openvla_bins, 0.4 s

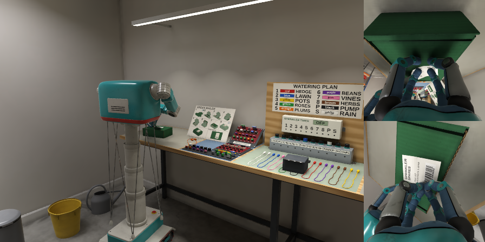R -250 32 2374, 25 80 55, -80 49 -35, 0, tips 0 -7 120, 6 0 120, 0 7 120, -6 0 119. L -275 42 2454, 40 92 -3, -19 11 97, 21, tips 0 17 123, 18 0 123, 0 -17 123, -18 0 123. Base. Camera 1454, -2 -98 -20

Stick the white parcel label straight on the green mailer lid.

128 126 128 128 128 128 0 128 128 128 128 128 128 128 128 128 128 128 128 128 128 128 128 128 128 52 128 128 128 128 128 128 128 128 128 128 128 128 128 128 128
